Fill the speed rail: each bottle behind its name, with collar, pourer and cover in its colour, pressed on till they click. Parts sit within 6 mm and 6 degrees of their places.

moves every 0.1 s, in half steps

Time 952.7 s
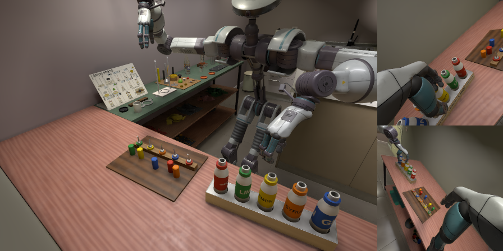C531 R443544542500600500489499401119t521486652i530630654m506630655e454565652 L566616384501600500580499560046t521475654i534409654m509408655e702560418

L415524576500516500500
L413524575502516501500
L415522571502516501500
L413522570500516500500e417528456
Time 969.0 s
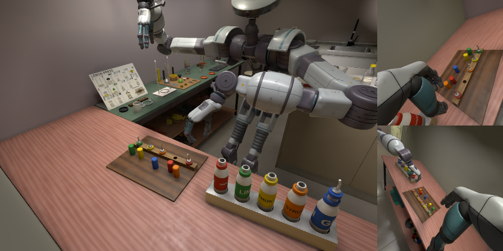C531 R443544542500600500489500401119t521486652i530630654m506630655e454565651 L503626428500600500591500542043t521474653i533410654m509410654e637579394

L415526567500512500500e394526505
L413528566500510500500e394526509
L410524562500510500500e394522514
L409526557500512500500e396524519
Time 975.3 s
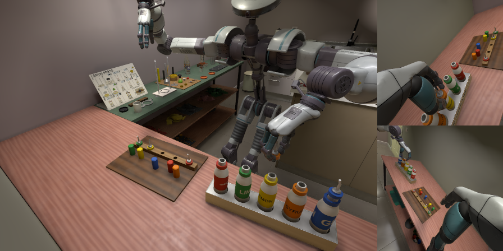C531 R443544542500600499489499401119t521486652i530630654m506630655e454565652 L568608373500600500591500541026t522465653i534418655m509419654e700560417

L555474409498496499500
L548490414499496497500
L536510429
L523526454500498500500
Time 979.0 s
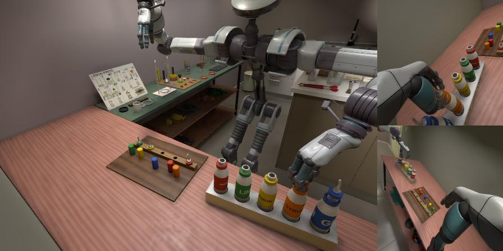C531 R443544542500600499489499401119t521486652i530630654m506630655e454565651 L581617353498600500590502544023t521463653i534419654m508420654e704559420

L504504502
L502506501
L500506500
hold
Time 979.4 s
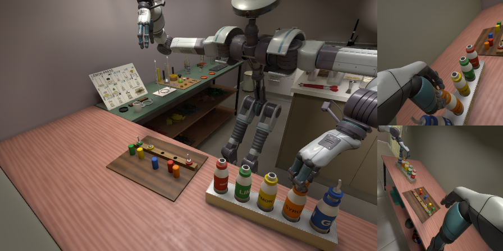C531 R443544542500600499489499401119t521486652i530630654m506630655e454565651 L581618353498600500590502544023t521463653i534419654m508420654e704559420

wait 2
Lt503471490i498515496m500514495
Lt501490498i499505499m500505499
Lt500501500i500499500m500499500
hold
Li500499500
Lt500500499m500499500
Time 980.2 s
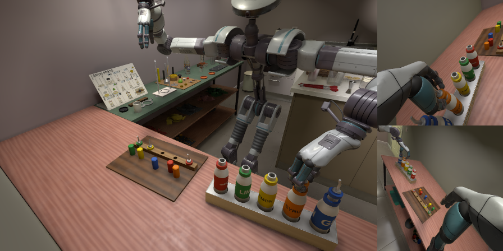C531 R443544542500600499489499401119t521486652i530630654m506630655e454565651 L581618353498600500590502544028t521466653i535416655m508418654e704559420

Lt500502500i500497500m500497500
Lt500508500i499493500m500493500
Lt500510500i499491499m501491500
Lt500507500i499494499m501494500
Lt500502500i500499500m501498500
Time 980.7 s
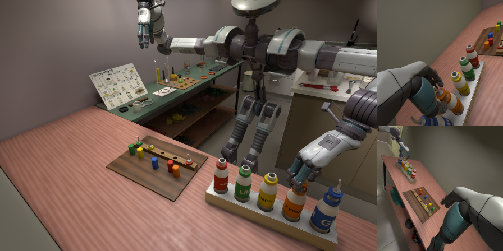C531 R443544542500600499489499401119t521486652i530630654m506630655e454565651 L581618353498600500590502544045t521474653i534408654m509409654e704559420

Li500502500
L500496500m500501500
L500474500i500501500
L500448500
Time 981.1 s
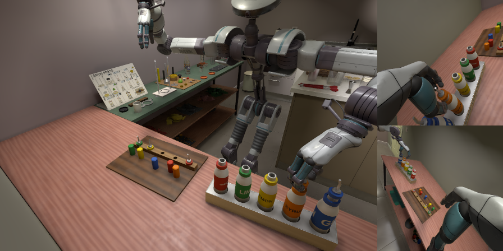C531 R443544542500600499489499401119t521486652i530630654m506630655e454565651 L581615353498600500590502544043t521474653i534410654m509410654e704559420

L500424500
L498414504
L483428516
L463452529500502500500
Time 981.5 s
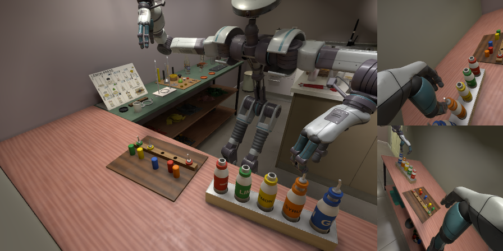C531 R443544542500600499489499401119t521486652i530630654m506630655e454565651 L580600354497600500590503544043t521474653i534410654m509410654e703558419

L438482547500506500500
L420502561500508500500
L410516567499510497500
L409524569499510497500
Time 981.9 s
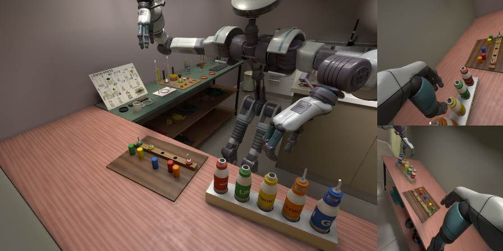C531 R443544542500600500489500401119t521486652i530630654m506630655e454565651 L562600367498600500592502538043t521474653i534410654m509410654e695562413

L411526569500510500500
L413524570500510500500e438520467
L414524569500510500500e436518468
L411524569500510500500
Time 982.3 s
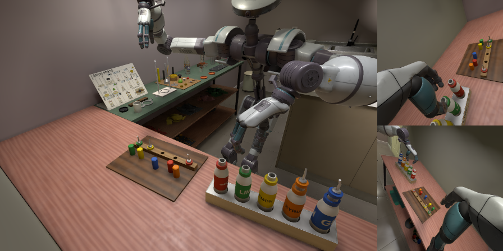C531 R443544542500600500489499401119t521486652i530630654m506630655e454565651 L543605382499600500595501531043t521474653i534410654m509410654e682567405

L411526569500510500500
L411524569500512500500
L412524568500512500500
L412526568500510500500e413524476
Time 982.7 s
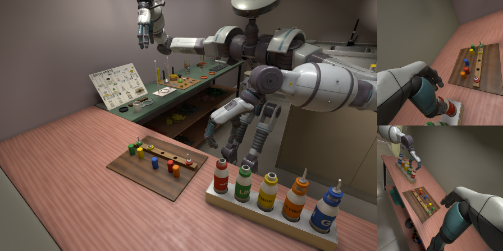C531 R443544542500600500489500401119t521486652i530630654m506630655e454565651 L523610396499600500597501524043t521474653i534410654m509410654e664574399

L412526568499510502500
L411522569499510502500
L413524570500510500500
L414524569500510500500e405524493
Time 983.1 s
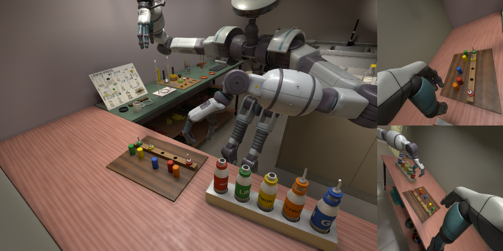C531 R443544542500600500489500401119t521486652i530630654m506630655e454565651 L504616410500600500599500516043t521474653i534410654m509410654e644579395

L412524568500510500500e403520496
L412522568500510500500e401520501
L411526569500510500500e398524507
L411524569499510502500e401522510
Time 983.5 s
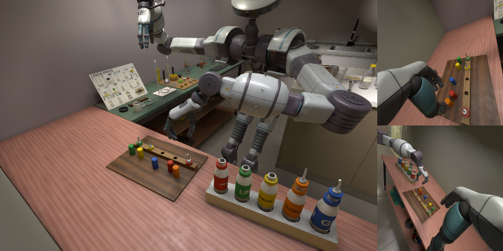C531 R443544542500600500489500401119t521486652i530630654m506630655e454565651 L485621424500600500600500509043t521474653i534410654m509410654e622583395

L413526570499510502500e402522516
L412524568499510502500e402520520
L412524568500510500500e402518527
L413526570500510500500e402518529
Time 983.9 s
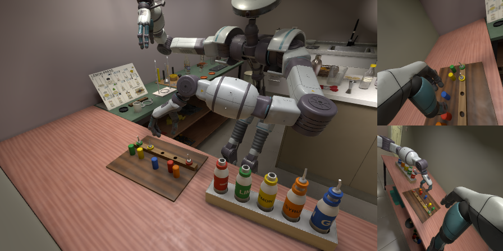C531 R443544542500600500489500401119t521486652i530630654m506630655e454565651 L466626439501600500600499502043t521474653i534410654m509410654e601588399

L411522569499510502500e404516535
L413526570499510502500e407516538
L412522568499510502500e407512543
L412524568500510500500e410512546
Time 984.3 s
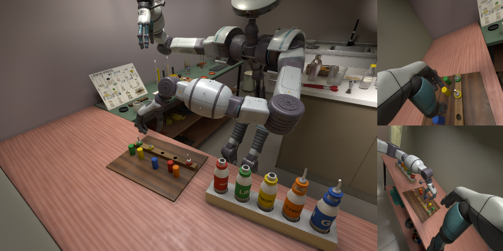C531 R443544542500600500489500401119t521486652i530630654m506630655e454565651 L447631453501600500600499494043t521474653i534410654m509410654e580590406

L412526568500510500500e411512552
L415528567499510502500e416510556
L419540562499508502500e426516557
L431552553e437522553
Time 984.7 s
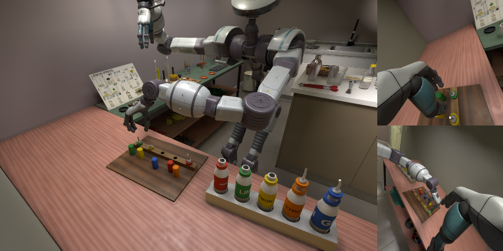C531 R443544542500600500489500401119t521486652i530630654m506630655e454565651 L431637465502600500599498488043t521474653i534410654m509410654e561593418

L456570534501502503500e465534538
L480576512e492538521
L496566500
L502546496
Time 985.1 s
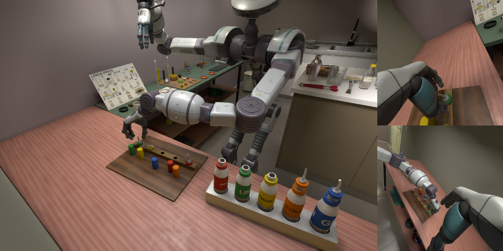C531 R443544542500600499489499401119t521486652i530630654m506630655e454565651 L424653470501600500599499487043t521474653i534410654m509410654e556599424

L503524499
hold
hold
hold
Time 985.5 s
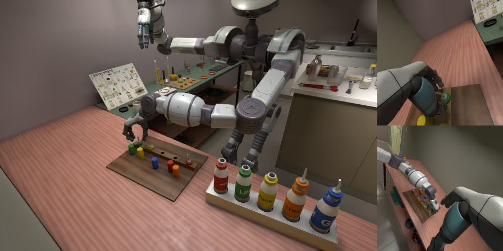C531 R443544542500600499489499401119t521486652i530630654m506630655e454565651 L425655470500600500599500487043t521474653i534410654m509410654e557601424

L499514502
L499526502
L499534502
L500530500
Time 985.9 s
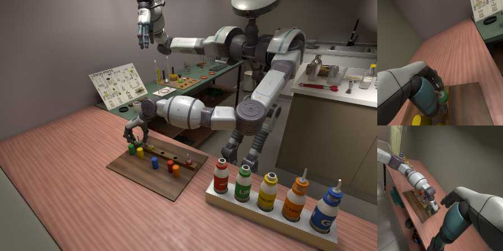C531 R443544542500600499489499401119t521486652i530630654m506630655e454565651 L425660470500600500599500487043t521474653i534410654m509410654e557604426

L500518500
hold
L500500500
Lt501495500i500502500m500502500
Lt500500501i500500501m500500501
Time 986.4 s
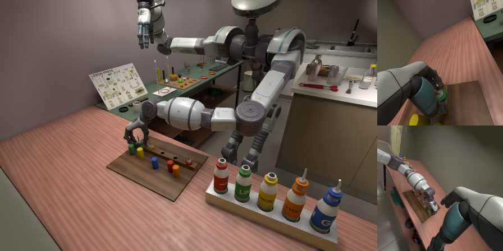C531 R443544542500600499489499401119t521486652i530630654m506630655e454565651 L425662470500600500599500487042t521473653i534410654m509410654e557605426

Lt500497500i500501500m500502500
Lt500493499i500504499m500504499
Lt501488498i499507499m500507498
L500488500
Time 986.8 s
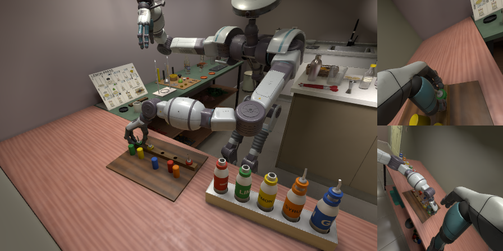C531 R443544542500600499489499401119t521486652i530630654m506630655e454565651 L425662470500600500599499487029t522465652i533415654m509416653e557605426

L500466500t501493498i500505499m500504499
L504436497t500494499i500505499m500504500e498464486
L512414490e503452477
L527408478500498500500t500494499
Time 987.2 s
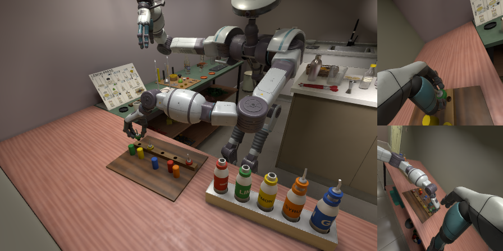C531 R443544542500600499489499401119t521486652i530630654m506630655e454565652 L426647469500600500599500487027t521464652i534417654m509417654e557599423

L546420463501494498500t501492498i499505499m500504499
L564438445501492498500
L574454434501490498500m500504499e571478444
L582470431501488498500e579482446
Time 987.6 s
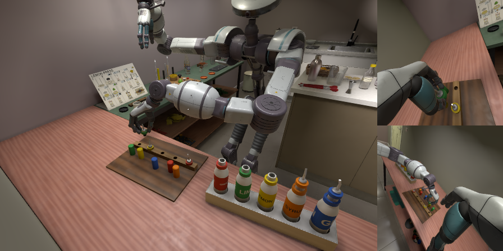C531 R443544542500600499489499401119t521486652i530630654m506630655e454565652 L440635457500600500600500494026t522464652i533417654m509418654e569593413

L582472431501486498500e583486450
L582472431500486500500e583486455
L582476431501488498500e586486458
L580476430499488497500
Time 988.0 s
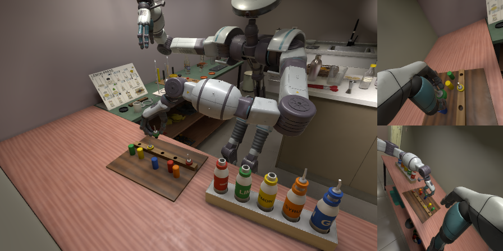C531 R443544542500600499489499401119t521486652i530630654m506630655e454565651 L458629443500600500600500503026t522464652i533417654m509418654e587590403

L581474429501486498500
L581476429501486498500
L583476430501488498500e590478473
L580472430501488498500
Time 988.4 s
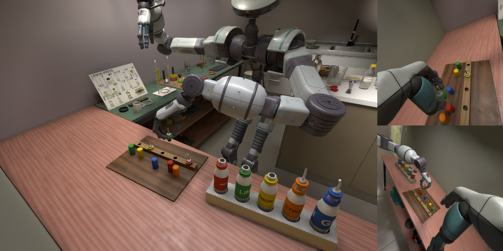C531 R443544542500600499489499401119t521486652i530630654m506630655e454565652 L475623429500600500599500513026t522464652i533417654m509418654e606587397

L580472430501488498500
L581476433499488497500
L581474433498486499500e589476489
L580474430500486500500e591472492
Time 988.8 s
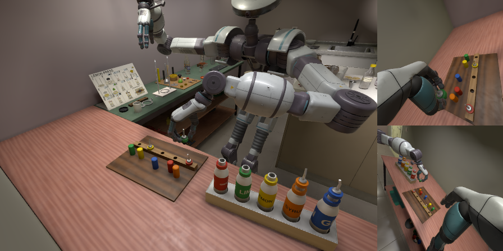C531 R443544542500600499489499401119t521486652i530630654m506630655e454565652 L493618415500600499597500523026t522464652i533417654m509418654e626583394

L580474430501488498500
L580474430501488498500
L580474430501486498500
L582474431500486500500
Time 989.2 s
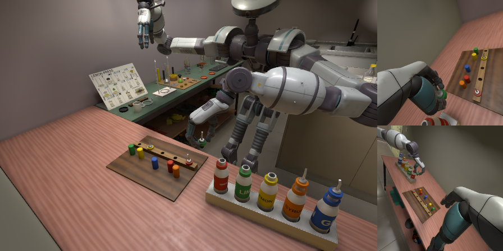C531 R443544542500600499489499401119t521486652i530630654m506630655e454565652 L510612400500600500595500532026t522464652i533417654m509418654e645578395

L579472432500488500500e584474511
L579474432501488498500e579470513
L580472430499486497500e575472515
L582476431499486497500e578476519
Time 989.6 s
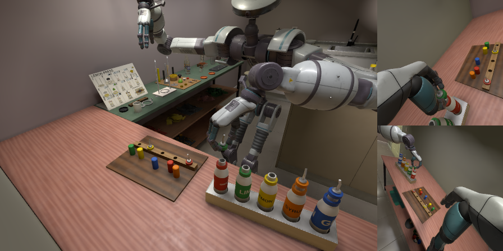C531 R443544542500600499489499401119t521486652i530630654m506630655e454565652 L528606386501600500591499541026t522464652i533417654m509418654e662572398

L580478430500488500500
L572492438500490500500
L559512449500492500500
L537528467
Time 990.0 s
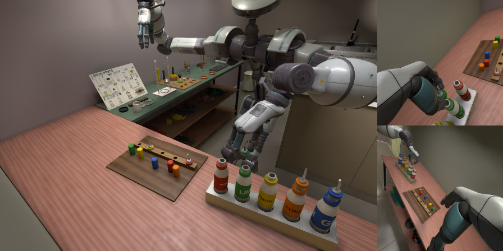C531 R443544542500600499489499401119t521486652i530630654m506630655e454565651 L542606374500600500588500547026t522464652i533417654m509418654e676569403

L517534484
L502528496
L500514500
hold
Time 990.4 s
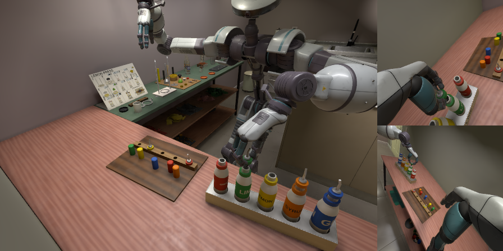C531 R443544542500600499489499401119t521486652i530630654m506630655e454565651 L543611373501600500588500547026t522464652i533417654m509418654e678569404

L500500500
Lm500505498
hold
hold
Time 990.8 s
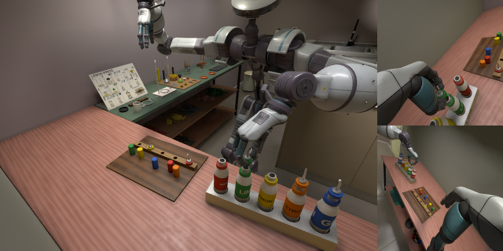C531 R443544542500600499489499401119t521486652i530630654m506630655e454565651 L543611373501600500588500547026t522464652i533417654m509418654e678569404

hold
L499500502t501493499i500503500m499503499
Lt501495499
hold
Lt501494499m500503499
